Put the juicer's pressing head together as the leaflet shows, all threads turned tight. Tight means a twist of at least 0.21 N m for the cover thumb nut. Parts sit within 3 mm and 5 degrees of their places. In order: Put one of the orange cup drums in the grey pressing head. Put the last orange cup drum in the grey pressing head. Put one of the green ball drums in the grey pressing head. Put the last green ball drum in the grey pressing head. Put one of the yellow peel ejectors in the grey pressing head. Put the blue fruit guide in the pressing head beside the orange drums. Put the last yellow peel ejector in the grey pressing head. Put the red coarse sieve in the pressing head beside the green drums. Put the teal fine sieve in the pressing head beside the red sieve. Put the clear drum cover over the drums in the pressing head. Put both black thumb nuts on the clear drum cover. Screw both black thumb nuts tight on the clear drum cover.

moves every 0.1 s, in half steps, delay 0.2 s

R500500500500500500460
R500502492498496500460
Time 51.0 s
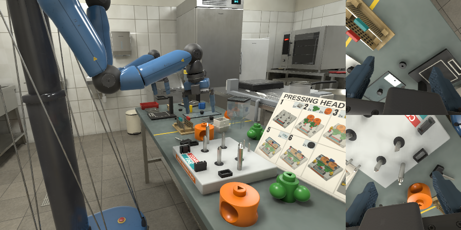C516 R527555449514599508405511529094e446515418 L482555562516599502421511561094e414522513

R502504478496490497460
R504508458495482497500
R506512438491472496466
R508514428487466493500
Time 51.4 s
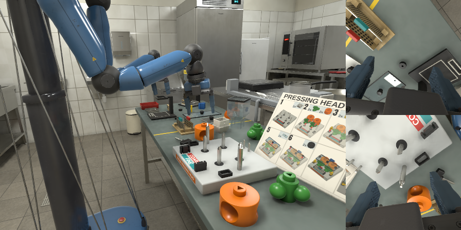C516 R528556446515599507404513523079e445516418 L482555562516599502421511561094e414522513

R509514424487466493500
R509514424487466495500
R509514424485464495500
R509516424485464495500
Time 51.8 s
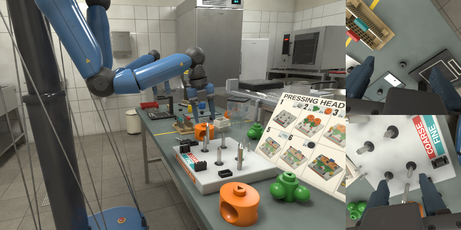C516 R530559430518598502402518497052e443517413 L482555562516599502421511561094e414522513

R509516424486466497500
R509514424484466497500
R509514424484464497500
R510514422484464497500
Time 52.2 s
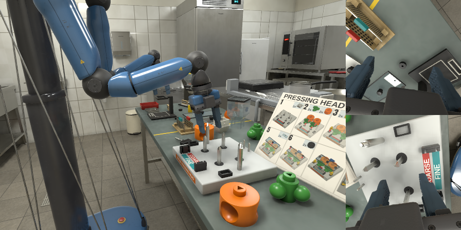C516 R532563411521598496408519466052e441518408 L482555562516599502421511561094e414522513

R509514424484466497500
R509516424484466499500
R509514424484466499500
R509514424482466498500
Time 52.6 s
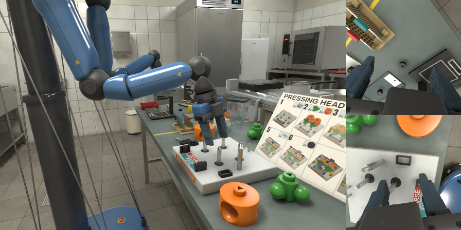C516 R534566394525597491421515440052e440518405 L482555562516599502421511561094e414522513

R509514424482466498500
R508514428484468501500
R507512434485470501500
R506508448487476502500
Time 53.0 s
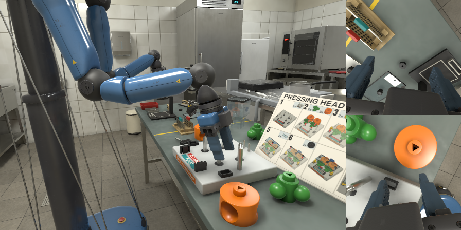C516 R536570377528595486439506421052e441518401 L482555562516599502421511561094e414522513

R505506466490484500500
R502502482494492499500
hold
hold
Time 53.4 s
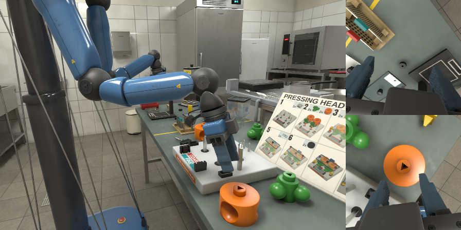C516 R537571369530594483450500413052e442517399 L482555562516599502421511561094e414522513

R502502500
R506514499
R511528496
R514544493
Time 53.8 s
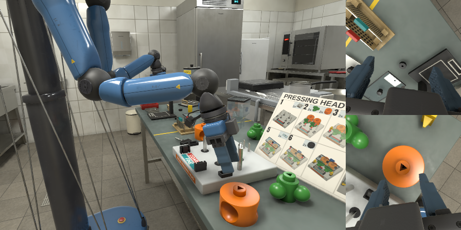C516 R538573369530594483450500413052e443517399 L482555562516599502421511561094e414522513

R518554489
R516552491
R514542493
R509530494
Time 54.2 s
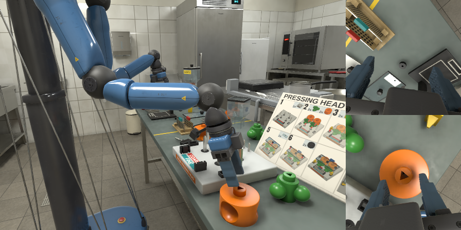C516 R541584367530594483450500413052e448515397 L482555562516599502421511561094e414522513

R505522497
R502510498
R502502500
R500500500
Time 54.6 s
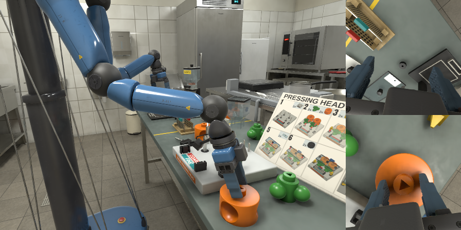C516 R543589366530594483450500413052e451514396 L482555562516599502421511561094e414522513

R500500500500500500473
hold
hold
hold
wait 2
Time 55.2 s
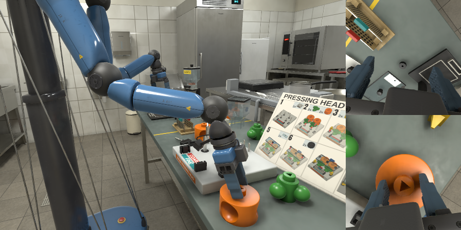C516 R543589366530594483450500413040e451513396 L482555562516599502421511561094e414522513

hold
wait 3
R500480502
R499456504500498500500
R506426511500492500500
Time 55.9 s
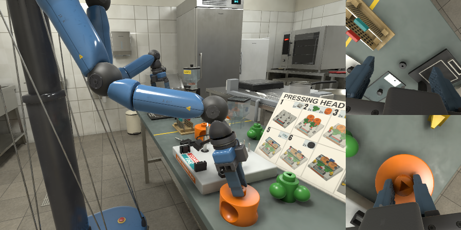C516 R543589366530594483450500413033e450514397 L482555562516599502421511561094e414522513

R508404522500486500500
R510392531500482500500
R511392535502482500500
R513394537502480498500
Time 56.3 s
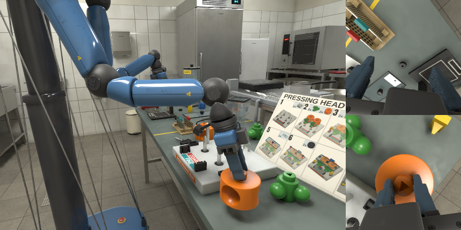C516 R544572369530594485457500410033e449515398 L483555562516599502421511561094e414522513

R514396540500478498500
R519406555500478498500
R526420573500478500500
R529444588500478500500
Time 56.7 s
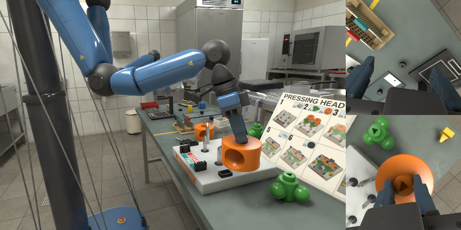C516 R547549378533594491471501404033e452513399 L483555562516599502421511561094e414522513

R533464600500476500500
R534486605500478500500
R534500605500480500500
R533520600500478498500
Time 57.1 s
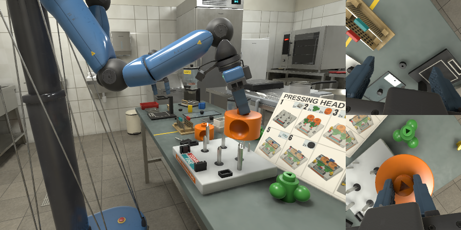C516 R553539395533594496486501401033e458511403 L482555562516599502421511561094e414522513

R527540589500476498500
R517560558500478498500
R509570528500482500500
R502560509500486500500
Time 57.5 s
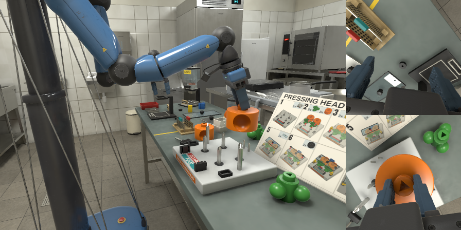C516 R560544417534594502503501400033e462508410 L483555562516599502421511561094e414522513

R498538502500492498500
R496518497
hold
R500496500498500500500
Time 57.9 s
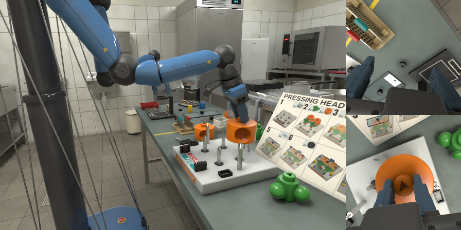C516 R561558421534594505514501401033e461508411 L483555562516599502421511561094e414522513

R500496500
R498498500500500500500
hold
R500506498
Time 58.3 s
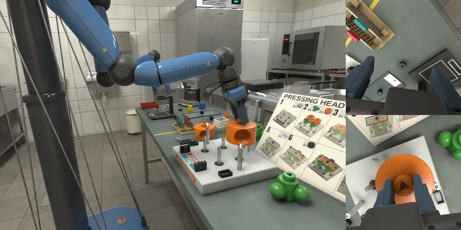C516 R561558421534594504514500401033e462508411 L482555562516599502421511561094e414522513

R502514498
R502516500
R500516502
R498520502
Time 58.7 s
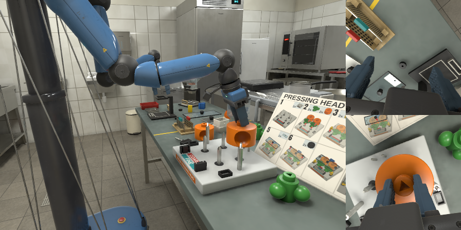C516 R561560421534594505514500401033e462508411 L483555562516599502421511561094e414522513

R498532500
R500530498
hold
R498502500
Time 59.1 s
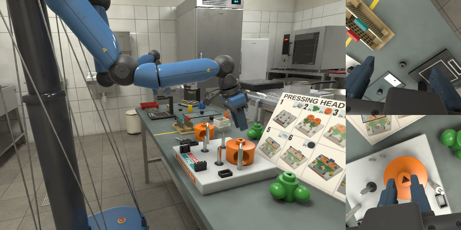C516 R561566421534594505514500401025e462508411 L482555562516599502421511561094e414522513

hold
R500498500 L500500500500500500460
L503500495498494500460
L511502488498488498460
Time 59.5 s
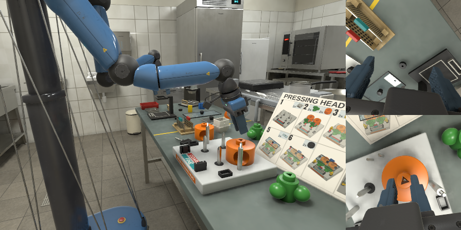C516 R561567421534594505514500401025e462508411 L482555562516599502421511561094e414522513

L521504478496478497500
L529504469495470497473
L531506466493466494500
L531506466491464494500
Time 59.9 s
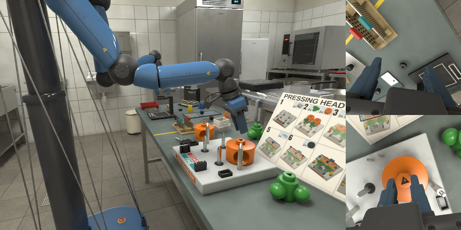C516 R561567421534594505514500401025e462508411 L486556558517599502414514550057e413522513

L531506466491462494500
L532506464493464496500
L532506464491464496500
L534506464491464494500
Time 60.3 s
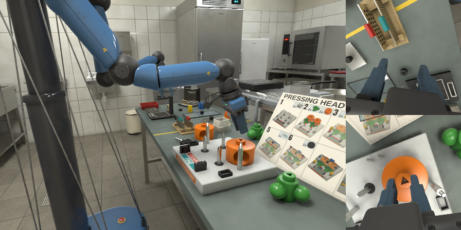C516 R561567421534594505514500401025e462508411 L492557552520598502406519527052e413522513

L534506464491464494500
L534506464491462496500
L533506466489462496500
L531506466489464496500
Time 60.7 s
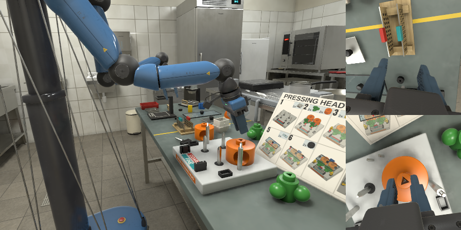C516 R561567421534594505514500401025e462508411 L499559543523597501403523499052e414522514

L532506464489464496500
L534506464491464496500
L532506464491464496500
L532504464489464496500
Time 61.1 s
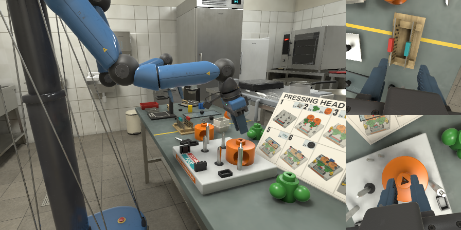C516 R561567421534594505514500401025e462508411 L508561535526597500409524466052e418522515

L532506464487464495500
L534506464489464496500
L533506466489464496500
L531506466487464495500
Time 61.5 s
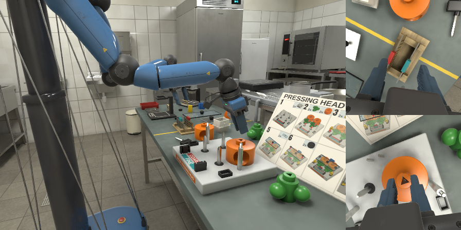C516 R561567421534594505514500401025e462508411 L515562526528596500423523441052e422522515

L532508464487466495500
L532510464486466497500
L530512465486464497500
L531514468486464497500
